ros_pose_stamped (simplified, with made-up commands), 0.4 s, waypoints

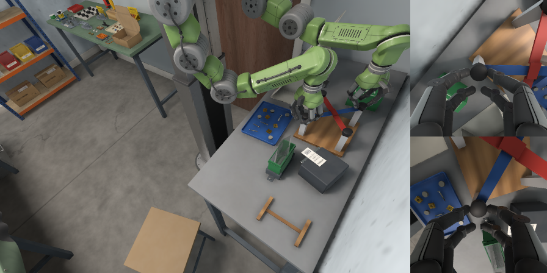R 422 8 134, 0 0 -100, 97 -26 0, 28, tips 19 -22 147, 18 22 147, -18 13 145, -18 -13 144. L 559 193 133, -1 0 -100, -69 -72 0, 27, tips 18 21 147, 18 -22 147, -18 -12 144, -18 12 144. Base. Camera 601 -597 817, -51 36 -78, 74 65 -18
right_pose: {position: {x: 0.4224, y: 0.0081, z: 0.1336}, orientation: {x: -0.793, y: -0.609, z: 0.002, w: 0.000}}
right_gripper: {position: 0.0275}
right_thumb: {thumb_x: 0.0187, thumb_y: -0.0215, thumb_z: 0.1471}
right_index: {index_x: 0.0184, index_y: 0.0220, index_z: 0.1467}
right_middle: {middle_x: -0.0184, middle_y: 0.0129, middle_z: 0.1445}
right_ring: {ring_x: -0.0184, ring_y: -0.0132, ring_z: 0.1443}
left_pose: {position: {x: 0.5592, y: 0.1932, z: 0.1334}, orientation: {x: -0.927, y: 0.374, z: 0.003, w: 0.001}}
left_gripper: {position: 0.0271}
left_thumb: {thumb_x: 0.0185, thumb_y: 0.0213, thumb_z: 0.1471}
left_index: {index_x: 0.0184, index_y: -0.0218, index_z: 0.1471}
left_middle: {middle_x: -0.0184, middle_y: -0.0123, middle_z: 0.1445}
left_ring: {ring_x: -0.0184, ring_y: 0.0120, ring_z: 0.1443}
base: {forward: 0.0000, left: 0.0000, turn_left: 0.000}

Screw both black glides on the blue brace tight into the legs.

right_pose: {position: {x: 0.4250, y: 0.0086, z: 0.1372}, orientation: {x: -0.754, y: -0.656, z: 0.002, w: 0.000}}
right_gripper: {position: 0.0326}
right_thumb: {thumb_x: 0.0184, thumb_y: -0.0244, thumb_z: 0.1471}
right_index: {index_x: 0.0184, index_y: 0.0250, index_z: 0.1465}
right_middle: {middle_x: -0.0184, middle_y: 0.0115, middle_z: 0.1443}
right_ring: {ring_x: -0.0184, ring_y: -0.0120, ring_z: 0.1441}
left_pose: {position: {x: 0.5582, y: 0.1920, z: 0.1376}, orientation: {x: -0.949, y: 0.315, z: 0.004, w: 0.000}}
left_gripper: {position: 0.0314}
left_thumb: {thumb_x: 0.0188, thumb_y: 0.0239, thumb_z: 0.1470}
left_index: {index_x: 0.0184, index_y: -0.0236, index_z: 0.1472}
left_middle: {middle_x: -0.0184, middle_y: -0.0108, middle_z: 0.1428}
left_ring: {ring_x: -0.0184, ring_y: 0.0106, ring_z: 0.1426}
base: {forward: 0.0001, left: 0.0000, turn_left: 0.000}
